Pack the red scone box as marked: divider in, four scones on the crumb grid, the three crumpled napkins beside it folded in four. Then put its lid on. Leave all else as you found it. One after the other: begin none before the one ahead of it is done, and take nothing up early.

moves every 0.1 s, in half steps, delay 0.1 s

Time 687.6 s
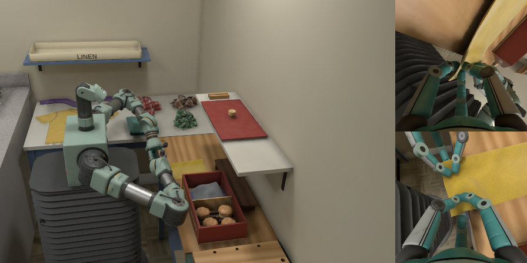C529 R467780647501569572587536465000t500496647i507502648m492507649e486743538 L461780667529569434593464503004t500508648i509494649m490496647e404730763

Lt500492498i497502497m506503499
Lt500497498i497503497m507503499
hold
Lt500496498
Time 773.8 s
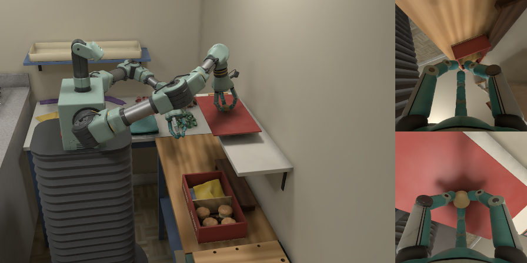C529 R536676632521598504522499402025t500480645i518511646m482510645e484638573 L486740677530569435589503544014t500515647i513493647m487492646e415684759

R495494495
hold
hold
hold
R488494489
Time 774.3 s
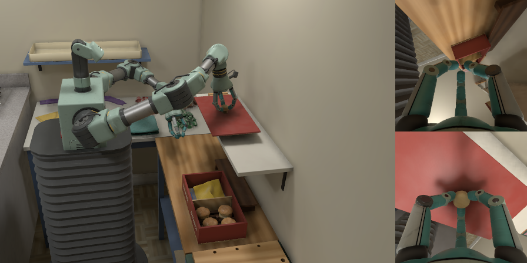C529 R535676631521598504522499402025t500480645i518511646m482510645e484637572 L486739677530569435589503545014t500515647i513493647m487492646e415684759

R478492481
R462492467
R452492458
R442492448
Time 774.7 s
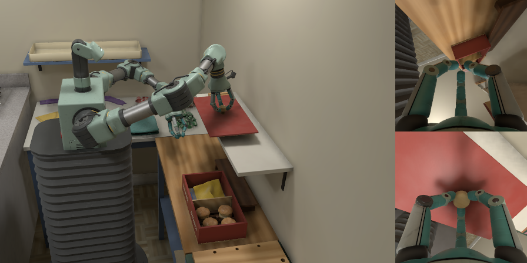C529 R532676628521598504521499402025t500480645i518511646m482510645e484637568 L486740677530569435589503544014t500515647i513493647m487492646e415684759

R439492443
R436492440
R436494438
R434494438
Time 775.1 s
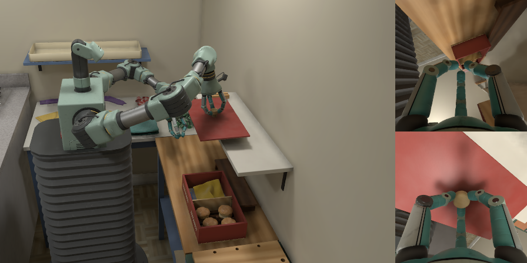C529 R520675618521598504522499402025t500480645i518511646m482510645e482636552 L486739677530569435589503544014t500515647i513493647m487492646e415684759

R434496438m533484477
R434496440
R436498440
R436498440
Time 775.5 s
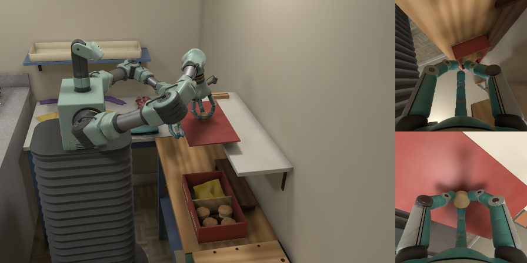C529 R511675609521598504522499402025t500480645i518511646m483511645e480636542 L486739677530569435589503545014t500515647i513493647m487492646e415684759

R438502439
R441506435
R448512433
R459528437
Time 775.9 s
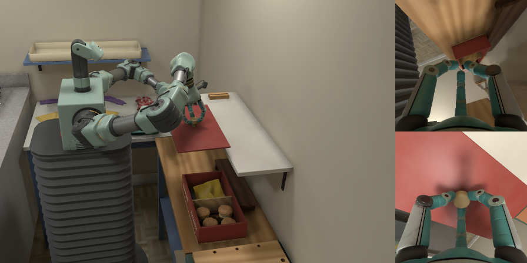C529 R500677598521598504522499402025t500480645i518511646m483511645e475638531 L486739677530569435589503545014t500515647i513493647m487492646e415684759

R470546444
R482562455
R489570460
R495574468
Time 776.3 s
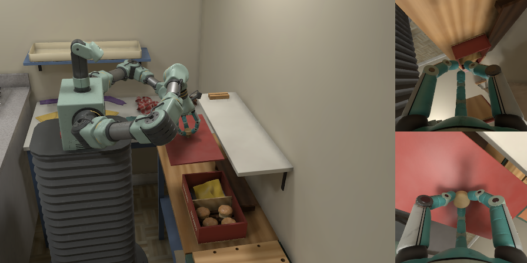C529 R496687588521598504522500402025t500480645i518511646m483511645e472646519 L486739677530569435589503545014t500515647i513493647m487492646e415684759

R498576473
R501576478
R502576482
R504578484
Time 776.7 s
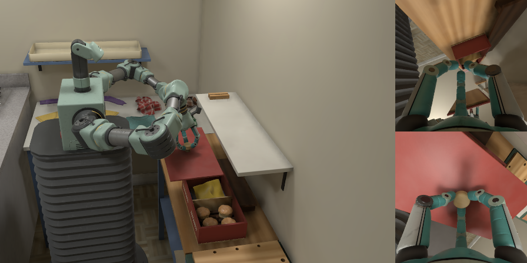C529 R496699584521598504522499402025t500480645i518511646m483511645e471653514 L486739677530569435589503545014t500515647i513493647m487492646e415684759

R503578486
R503580488
R503578488
R508578492500500502500
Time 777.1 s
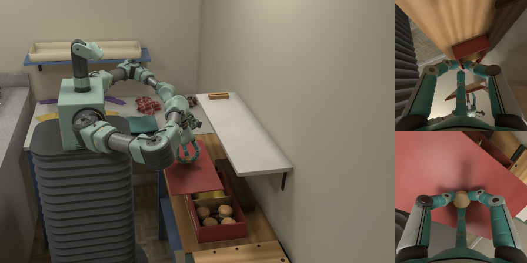C529 R497716582521598504522499402025t500480645i518511646m483511645e471663511 L486739677530569435589503545014t500515647i513493647m487492646e415684759

R513576495
R521576499
R528574502
R536570506500500502500
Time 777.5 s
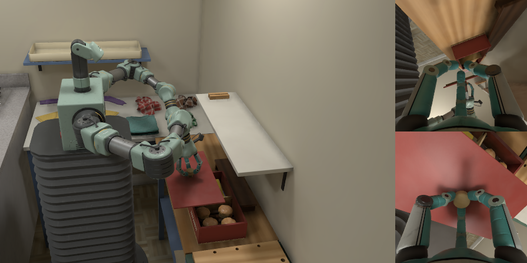C529 R500728581519598504521499402025t500480645i518511646m483511645e472669511 L486739677530569435589503545014t500515647i513493647m487492646e415684759

R541566507
R549558509
R555550511
R557540511
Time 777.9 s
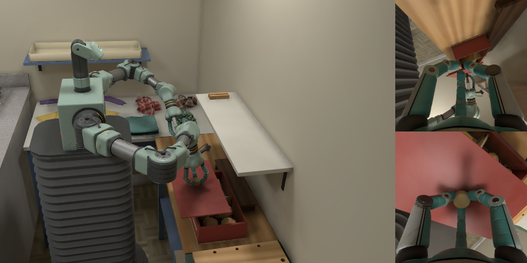C529 R509741583518598503521499402025t500480645i518511646m483511645e476677514 L486739677530570435589503545014t500515647i513493647m487492646e415684759

R555530511
R545518508
R533508508
R518502504
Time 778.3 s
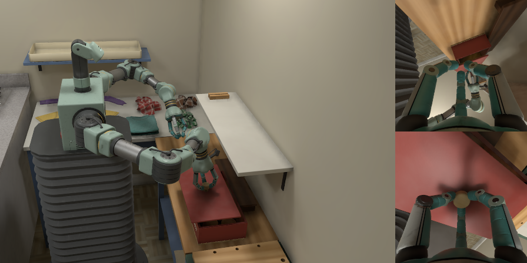C529 R518747584518598503522499402025t500480645i518511646m483511645e478680518 L486739677530569435589503545014t500515647i513493647m487492646e415684759

hold
hold
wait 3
R498494502
R497494503
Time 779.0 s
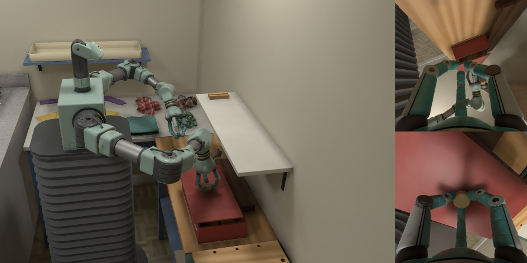C529 R519747585519598504522499402025t500480645i518511646m483511645e479680519 L486739677530569435589503545014t500515647i513493647m487492646e415684759

hold
hold
hold
R502494500
R506496501
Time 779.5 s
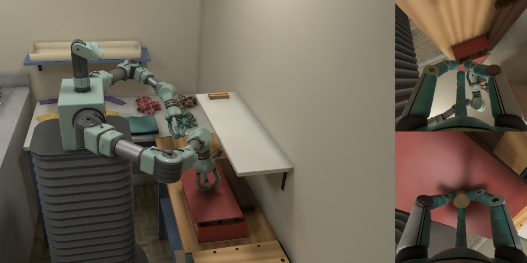C529 R519747585519598503522499402025t500480645i518511646m483511645e479680519 L486739677530569435589503545014t500515647i513493647m487492646e415684759

R510498502
R512500503
R514504503498502500500
R516506504
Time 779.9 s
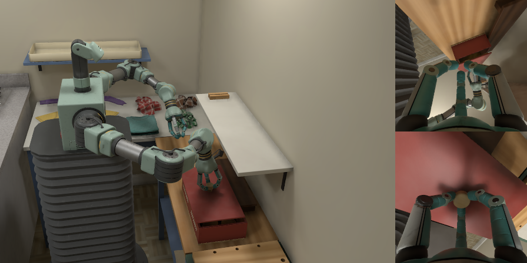C529 R522748586518598503521499402025t500480645i518511646m483511645e480680521 L486739677530569435589503545014t500515647i513493647m487492646e415684759

R514510503
R510510502
R506508501
R502504500
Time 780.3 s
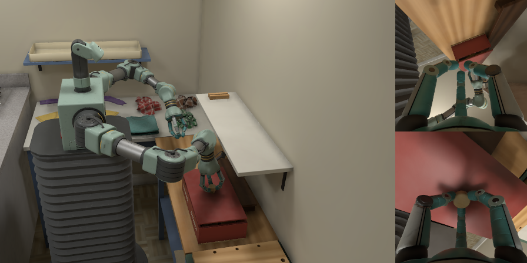C529 R524750586518598502521499402025t500480645i518511646m483511645e481681522 L486739677530569435589503545014t500515647i513493647m487492646e415684759

hold
hold
hold
R496498499
R496500499
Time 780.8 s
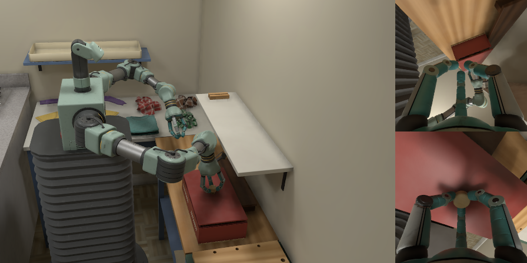C529 R524751586519598503521499402025t500480645i518511646m483511645e481682523 L486739677530569435589503545014t500515647i513493647m487492646e415684759

R496502499
R498502500502500500500
R498504500
R498504500
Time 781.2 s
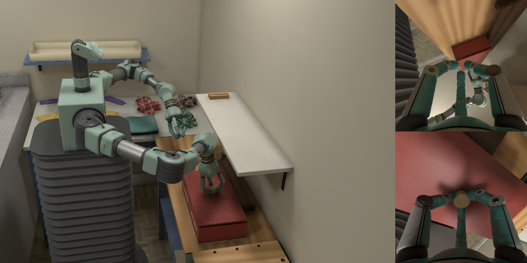C529 R524753586518598503521499402025t500480645i518511646m483511645e481683523 L486739677530569435589503545014t500515647i513493647m487492646e415684759

R496504499500500500500
R498502500
R496502499
hold
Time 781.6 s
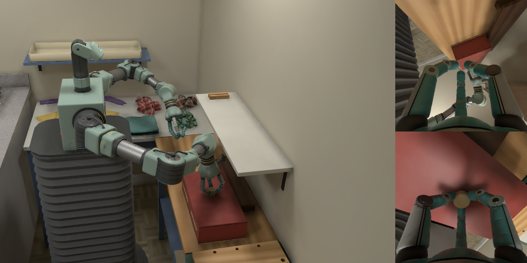C529 R524754586518598503521499402025t500480645i518511646m483511645e481684523 L486739677530569435589503545014t500515647i513493647m487492646e415684759

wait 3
R498500500
R498502500
R498506500t501526485i466480474m532483478
R498508500
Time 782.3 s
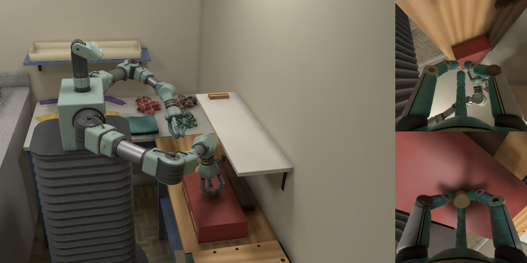C529 R524754586518598503521499402025t500480645i518511646m483511645e481684523 L486739677530569435589503545014t500515647i513493647m487492646e415684759

R498512500
R498514500
hold
hold
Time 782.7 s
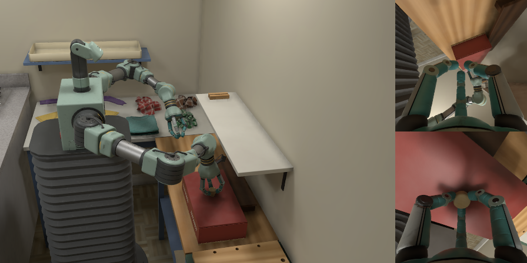C529 R524754586519598503521499402025t500480645i518512646m483511645e481684523 L486739677530569435590503545014t500515647i513493647m487492646e415684759

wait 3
R497508497
R497504497
R498500498
R498496500
R498492500
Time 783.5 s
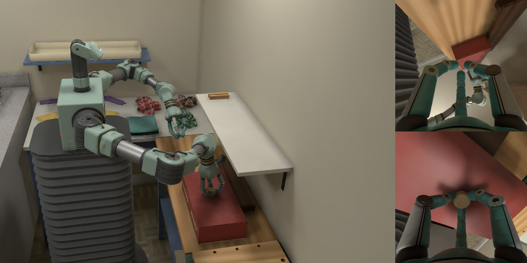C529 R524754586518598503521499402025t500480645i518511646m483511645e481684523 L486739677530569435589503545014t500515647i513493647m487492646e415684759

R496490499
hold
R498488500
R498490500
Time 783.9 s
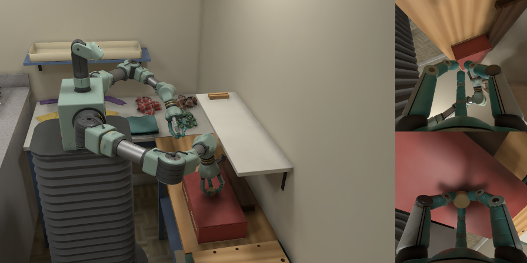C529 R524754586518598503521499402025t500480645i518511646m482511645e481684523 L486739677530569435589503545014t500515647i513493647m487492646e415684759

hold
hold
R498490500
R498486500
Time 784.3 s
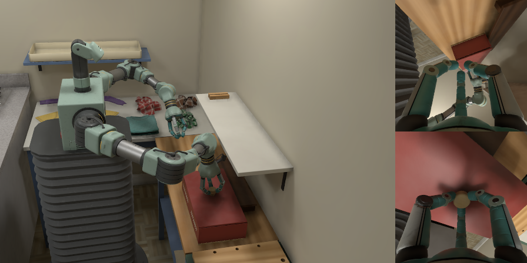C529 R524754586518598503521499402025t500480645i518512646m482511645e481684523 L486739677530569435589503545014t500515647i513493647m487492646e415684759

R498482500
R496480499
R496478499
R496478499
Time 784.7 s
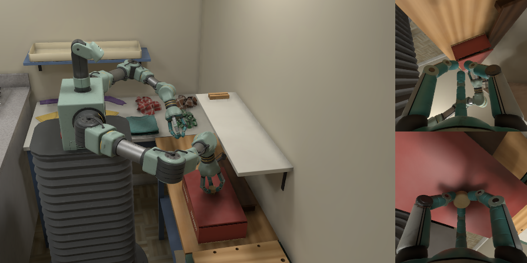C529 R524751586518598503521499402025t500480645i518512646m482511645e481682522 L486739677530569435589503545014t500515647i513493647m487492646e415684759

R498482500
R498486500
hold
hold
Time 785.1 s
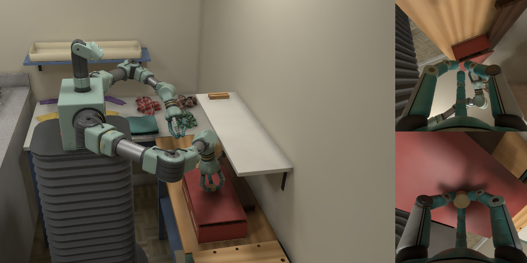C529 R524749586518598503521499402025t500480645i518512646m482511645e481681522 L486739677530569435589503545014t500515647i513493647m487492646e415684759

hold
R496498501498500500500
R496502501498500502500
R496504501498498502500
R496506499498498502500
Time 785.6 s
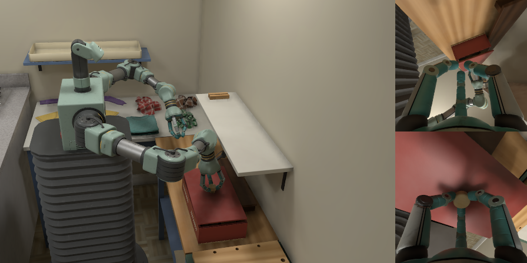C529 R524750586518598502521498402025t500480645i518512646m482511646e481681523 L486739677530569435589503545014t500515647i513493647m487492646e415684759

R496508499
R498508500
R498508502
R498506502
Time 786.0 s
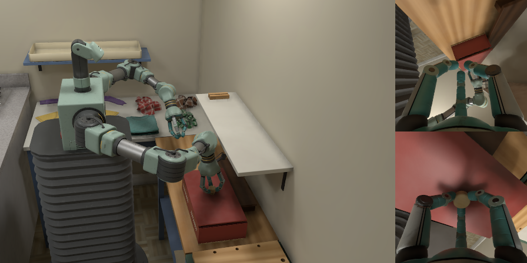C529 R524752586517599501522498402025t500480645i518512646m482511646e481682524 L486739677530569435589503545014t500515647i513493647m487492646e415684759

R496504501
R496502499
R496500499t501525486m533483477
R496500499
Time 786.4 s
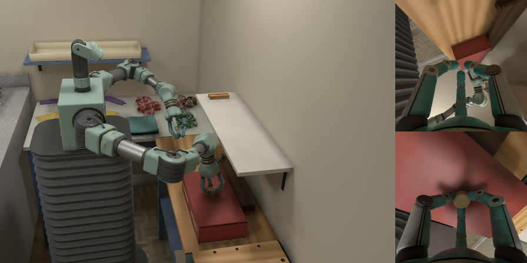C529 R524754586517599502522498402025t500480645i518512646m482511645e481683524 L486739677530569435589503545014t500515647i513493647m487492646e415684759

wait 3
R498496500
R500494498500502500500
hold
hold
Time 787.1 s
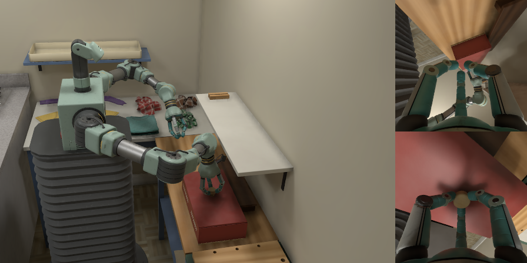C529 R524754586517599502521498402025t500480645i518512646m482511645e481684524 L486739677530569435589503545014t500515647i513493647m487492646e415684759

R498500500
R498504502
R496508501
R498512500
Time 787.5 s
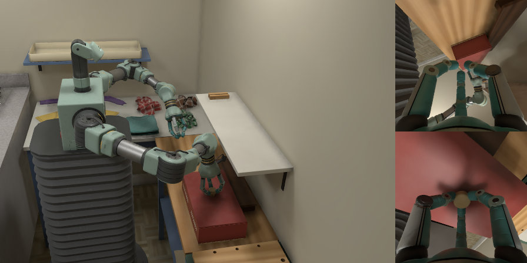C529 R524754586517598501521498402025t500480645i518512646m482511645e481684524 L486739677530569435589503545014t500515647i513493647m487492646e415684759

R498516500
R498520500
hold
R496520499t500525485i467480476m532480476
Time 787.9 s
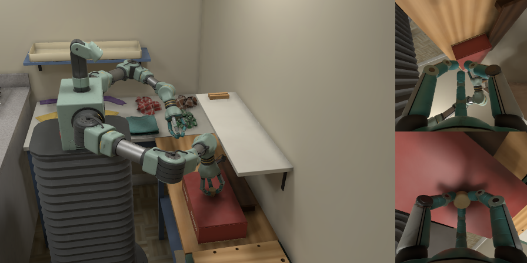C529 R524754586518598502521498402025t500481645i518512645m482511645e481684524 L486739677530569435590503544014t500515647i513493647m487492646e415684759

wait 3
R498512500
R498506500
R498500500
R496496499
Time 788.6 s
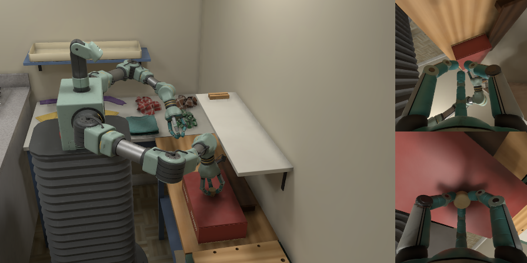C529 R524754586518598501521498402025t500481645i518512646m482511645e482684524 L486739677530569435589503545014t500515647i513493647m487492646e415684759

R496496499
hold
hold
R498498500t500513494i482489490m518490490
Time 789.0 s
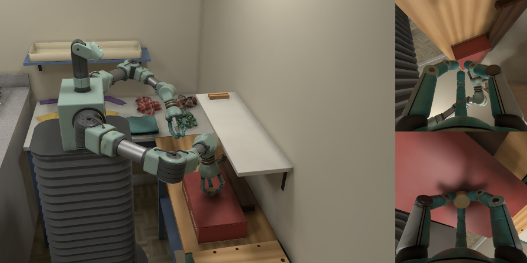C529 R524754586517599501521498402025t500481645i518512646m482511645e482684524 L486739677530569435589503545014t500515647i513493647m487492646e415684759

Rt500501500i499500500m501500500
Rt500499500i501501500m499501500
Rt500498500i502501500m498501500
Rt500497500i502501500m497501500
Rt500491500i507503500m493504500
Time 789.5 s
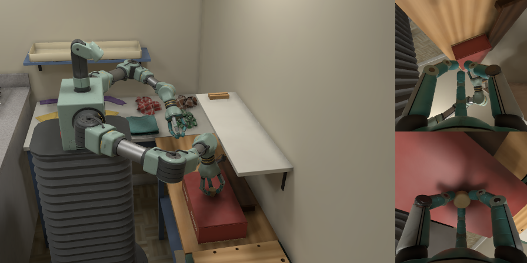C529 R524754586517599501521498402030t500478645i521513646m480512646e482684524 L486739677530569435589503545014t500515647i513493647m487492646e415684759

Rt500482501i515508500m484509500
Rt500483501i515508501m485508501
Ri511505500
Rt500495500i505502500
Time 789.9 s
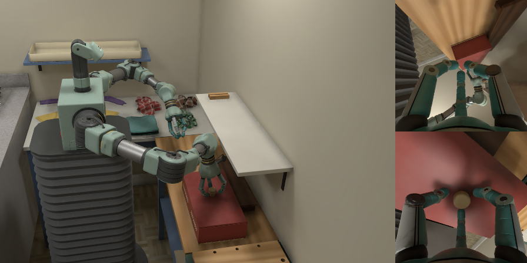C529 R524754586517599501521498402059t500462646i532519647m468519646e482684524 L486739677530569435589503545014t500515647i513493647m487492646e415684759

Rm498501500
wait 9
R496488499500500498500 Lt500508500i508495500m493496500
R496478499 Lt500517500i515491500m485492500
R492464498503502497500 Lt500524500i521488500m479488500
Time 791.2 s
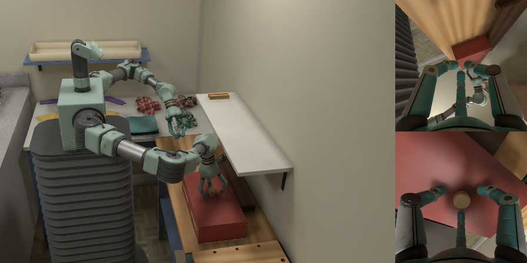C529 R524754586517599501521498402069t500458646i537521647m463521647e481684524 L486739677530569435589503545016t500516647i514492647m486492646e415684759

R488456497505502495500 Lt500521500i519489500m481489500
R479450493505502495500
R470450489
R458454486503500497500
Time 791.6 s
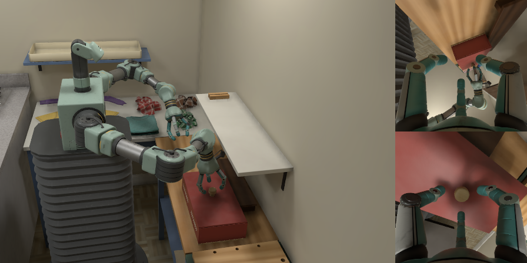C529 R522747586520598504520500402069t500458646i537521647m463521647e479679520 L486739677530569435590503544067t500542647i536479647m464479646e415684759

R449464482
R443470481
R441474480
R441472480500500498500
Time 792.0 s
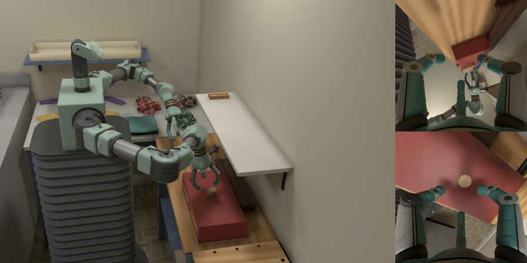C529 R514741583522598505520500402069t500458646i537521647m463521647e475677514 L486739677530569435589503545070t500543647i537479647m463478646e415684759

R443472481
R443470479500500498500
R443472479
R444470477500500498500
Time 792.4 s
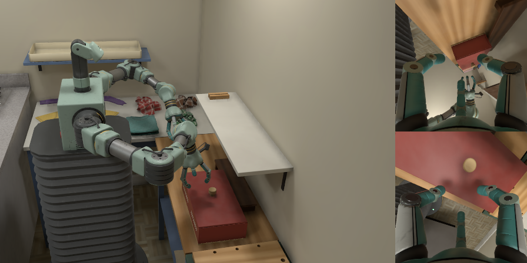C529 R504736580523597505520500402069t500458646i537521647m463521647e471675509 L486739677530569435589503545070t500543647i537479647m463478646e415684759

R444472475
R444472475498498498500
R447474473498498498500
R450476476
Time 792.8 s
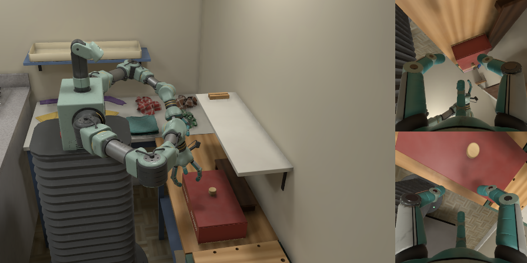C529 R495731576524597505520500402069t500458646i537521647m463521647e466673503 L486739677530569435589503545070t500543647i537479647m463478646e415684759

R456480478500500498500
R463482481
R473486486
R483492492
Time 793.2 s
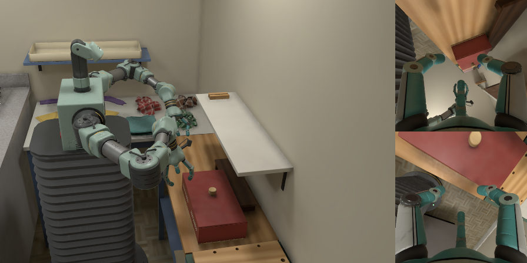C529 R488728572526597505521500402069t500458646i537521647m463521647e461672499 L486739677530569435589503545070t500543647i537479647m463478646e415684759

hold
hold
hold
hold
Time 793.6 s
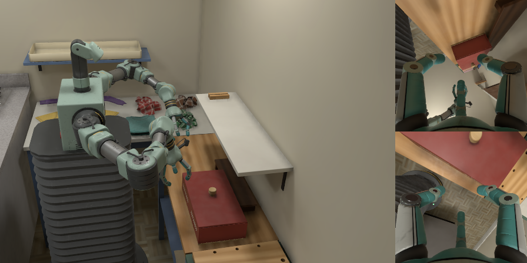C529 R486728571526597505521500402069t500458646i537521647m463521647e461672499 L486739677530569435589503545070t500543647i537479647m463478646e415684759

hold
hold
hold
hold
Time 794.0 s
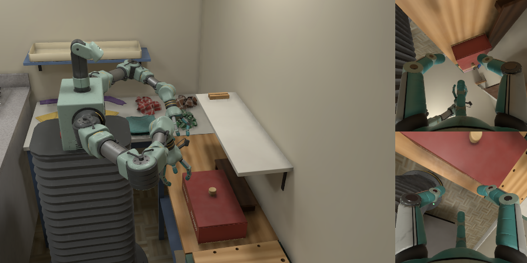C529 R486728571525597505521500402069t500458646i537521647m463521647e461672499 L486739677530569435589503545070t500543647i537479647m463478646e415684759

hold
hold
hold
hold
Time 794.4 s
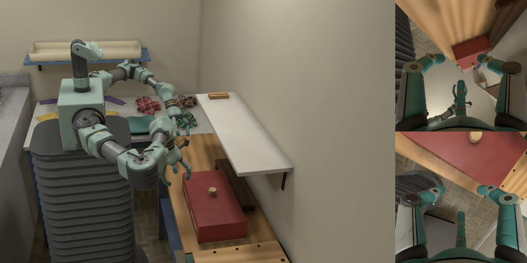C529 R486728571525597505521500402069t500458646i537521647m463521647e461672499 L486739677530569435589503545070t500543647i537479647m463478646e415684759

done
